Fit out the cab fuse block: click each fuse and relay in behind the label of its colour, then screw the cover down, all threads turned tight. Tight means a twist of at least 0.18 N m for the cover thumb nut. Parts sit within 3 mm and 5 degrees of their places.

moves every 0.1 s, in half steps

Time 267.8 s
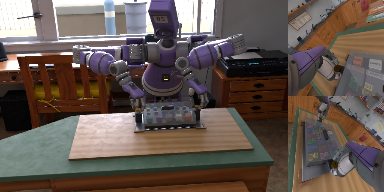C524 R487671596499600501583501445027t515525624i524567625m506567625r490540566e411619657 L562671601499600500416500555026t515473624i524433626m506432625r490460566e610601631

R502500500500426498500t500504500i500495500m500495500 L500500500502428500500t500496500i500506500m500504500e440468488
R500506500500460498500t500503500i500495500m500495500 L500504500500460498500t500501500i500506500m500504501
R500506500t500498500i500499500m500495500 L500506500i500501500m500504501
R500504502500498502500t500499500i500498500m500499500 Lm500505500
R498504500500514502500t500506499i499496499m500499499r500500499 L500504500502516502500t502498500i499504499m500501499
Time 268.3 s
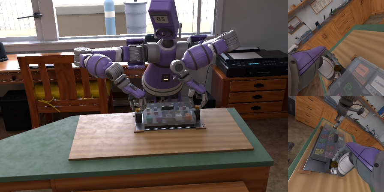C524 R487671596500600500597500476021t515526624i524563626m506562626r490540566e413620653 L562672601500600499403500523021t513473624i524437626m506438626r490460566e602597629

R498504500500548500500t501512497i499494498m500496497r500500497 L500504500502550502500t502492498i499507498m500503498r500500499e528492515
R498504500500578500500t501515496i499493497m500493497 L498502500500578500500t502487497i499509498m500505498r500500497
R498502502500586502500r500500497 L498502500500586500500t501488497i499508498m500504498
R500502500500586502500t503512497i498492498r500500497 L498502500500586500500i498509497r500500497
R500502500500588500500 L498500500500588500500t501487497i498510497m499505498r500500497
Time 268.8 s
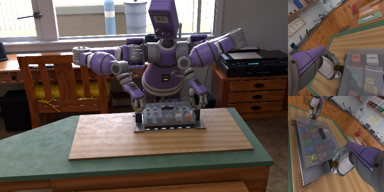C524 R487672596499600501563501422018t514530624i524562625m507562625r490540562e411620658 L562672601500600500437500578018t514471624i524438626m506438625r490460563e615597635

R500500500498594500500r500500497 L498500500500594502500t501486496
R500500500498602500500r500501497 L498502500500600502500m500506498r500500497e596544559
R500500500498608500500 L500502502500606502500
R500500500498608500500r500501497 L500502502500606500500r500499497
R500500500498600502500e572470415 L500502502500598500500
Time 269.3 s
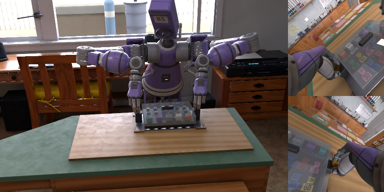C524 R487672596501600501474501403018t514529624i524562625m507561625r490541558e421616642 L562672601501600500526499597017t513470624i524438626m506438625r490459559e637606651

R502500500498586502500 L500502502500586502500
R502500500500582502500m499495498r500501499e569482438 L500502502502580502500i498511497r500499498
R502500500500580500500e568464453 L500502502502578502500
R502500500498578502500e568448465 L498502500500576502500e506542491
R500498500498566502500t502508498i500496499m500497499e559452477 L500498502500564502500t501492498i499506498m500504499e505554483
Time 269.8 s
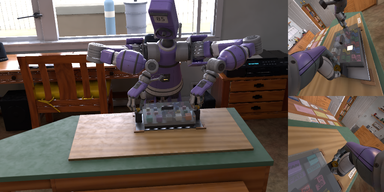C524 R487672596500600500414500448018t514529624i523562625m506561625r490542556e438607628 L562672601500600500585500552017t513471624i524439626m506438625r490458556e642613655

R500494500500536502500t501501500i500499500m500499500 L500496502500536500500t500498500i500501500m500501500r500500501
R500494500500500500500t501499500i500501500m500501500 L500494502500500500500t500501500i500499500m500499500
R500494500500460500500t501498500i500502500m500501500 L500496502502460500500i500498500m500498500
R500496500500432500500t501498500i500502500m500502500e456496532 L500498502502432498500t500501500i500498500m500498500
R500498500500420500500t500498500i500503500m500503500 L500500502502418498500t500502500i500497500m500498500
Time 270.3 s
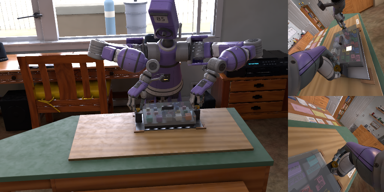C524 R487671596500600500421500438022t514527624i524564626m506563625r490542556e437603630 L562671601500600500579500562022t512472624i524436626m507435626r490458557e643614656

R500500500500416498500t500497500i500505500m501506500r500499503 L500500500500414500500t501505500i499491499m500495499r500501503
R500502500500414498500t501498500r500498506 L500500498498414500500t502503500r500501505
R500500500500404500500t501499500r500498506e419548572 L498498498498404500500i499493499r500502506
R498500500500396500500m500501500r500499506 L498500498500394500500i500500499m500499500r500501505
R496502501500398500500r500500504 L498498498500396500500t501500500i500502500m500501500r500500504
